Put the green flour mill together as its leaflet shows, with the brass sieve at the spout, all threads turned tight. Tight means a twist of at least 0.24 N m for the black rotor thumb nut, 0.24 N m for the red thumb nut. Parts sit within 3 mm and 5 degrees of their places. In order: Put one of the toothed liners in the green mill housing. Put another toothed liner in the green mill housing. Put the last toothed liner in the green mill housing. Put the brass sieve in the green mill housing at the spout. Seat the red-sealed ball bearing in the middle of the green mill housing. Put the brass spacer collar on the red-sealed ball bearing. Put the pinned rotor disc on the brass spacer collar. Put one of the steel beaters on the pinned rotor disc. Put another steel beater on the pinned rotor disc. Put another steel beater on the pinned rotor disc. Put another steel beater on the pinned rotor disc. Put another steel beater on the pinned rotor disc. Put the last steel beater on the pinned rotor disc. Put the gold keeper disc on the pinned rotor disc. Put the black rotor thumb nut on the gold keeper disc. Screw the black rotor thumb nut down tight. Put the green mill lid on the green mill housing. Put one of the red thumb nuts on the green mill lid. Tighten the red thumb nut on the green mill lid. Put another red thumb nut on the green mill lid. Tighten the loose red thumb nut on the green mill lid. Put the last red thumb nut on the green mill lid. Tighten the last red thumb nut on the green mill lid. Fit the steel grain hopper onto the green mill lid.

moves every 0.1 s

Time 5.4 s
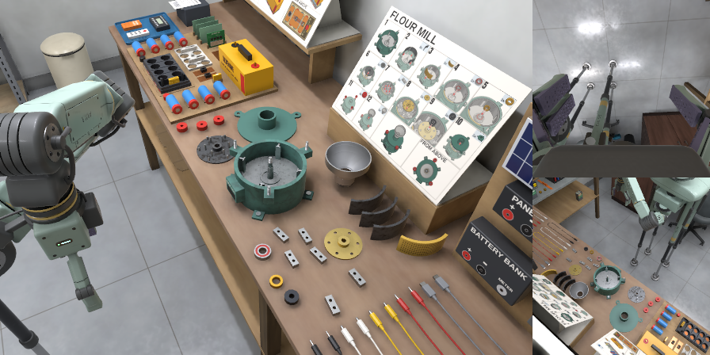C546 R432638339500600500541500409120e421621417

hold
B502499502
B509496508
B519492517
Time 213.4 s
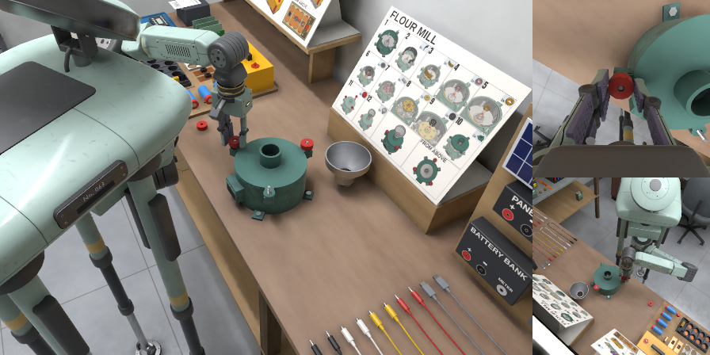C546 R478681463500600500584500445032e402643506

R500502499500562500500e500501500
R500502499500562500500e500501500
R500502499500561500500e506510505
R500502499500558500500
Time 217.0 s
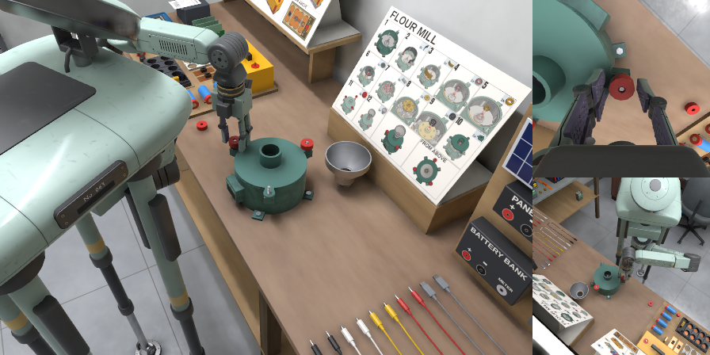C546 R478682463500600500411500545042e396632499

R500500500500445500500e501502502
R500500500500445500500e500499500
R500500500500449500460e497493494
R500500500500467500460
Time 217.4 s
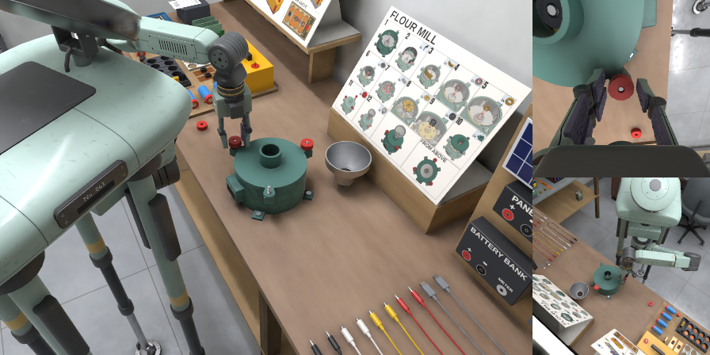C546 R478682463500600500407500462039e395631498

R500500500500488500460
hold
hold
hold
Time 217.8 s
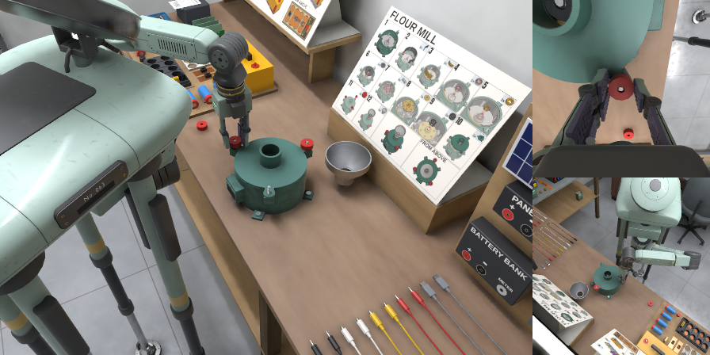C546 R478682463500600500409500458032e394629497

R500500500500505500500
R500500500500525500500
R500500500500547500500e517534525
R500500500500558500500
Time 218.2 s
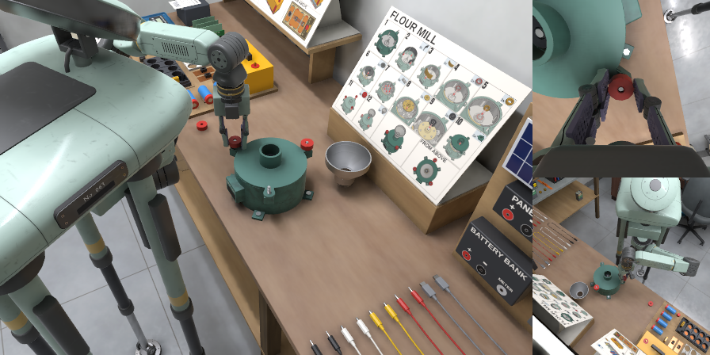C546 R478682463500600500400500504032e398636502

R500500500500560500500e515527517
R501500500500560500500e505508505
R501500500500560500500e500500500
R501500500500561500500e499498499
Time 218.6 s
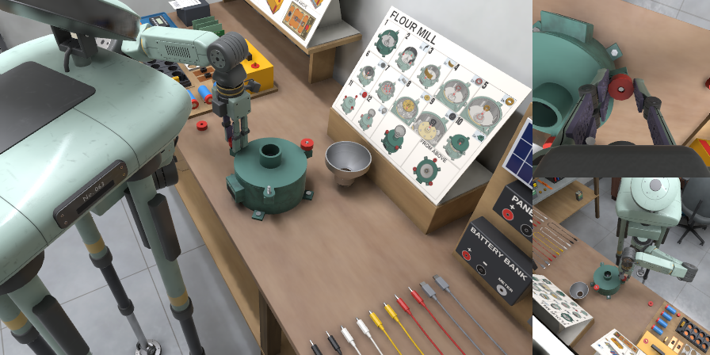C546 R478682463500600500441500580032e402643506

R501500499500560500500e500498499
R501500499500561500500e500497499
R501500499500559500500e500499500
R501500499500560500500e502501501
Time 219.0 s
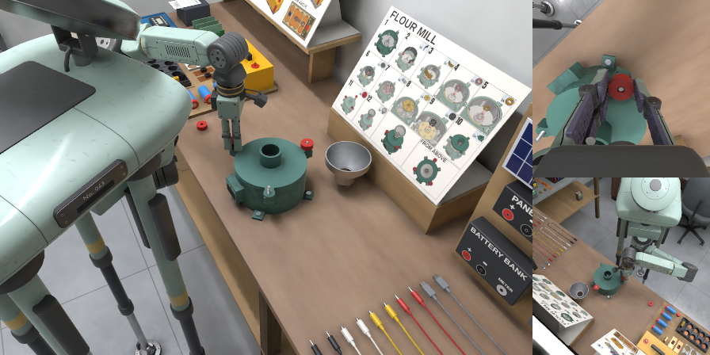C546 R478682463500600500525500597032e401643506

R501500498500561500500e502499500
R501500498500561500500e501497499
R501500498500562500500e500497499
R501500498500560500500e501499500
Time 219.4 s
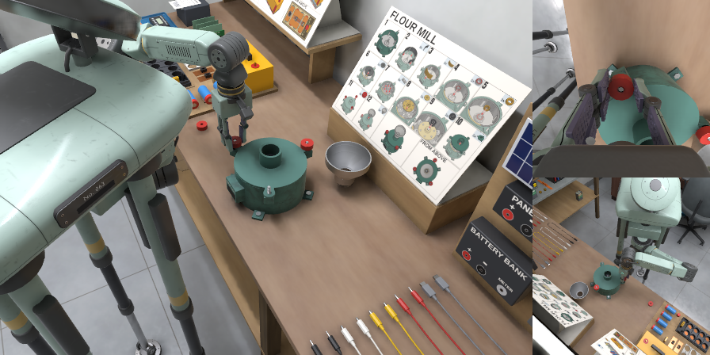C546 R478682463500600501592500540032e402643506

R500500498500561500500e500500500
R500500498499560500500e500502501
R500500498499559500500e499500500
R500500498499561500500e500499499
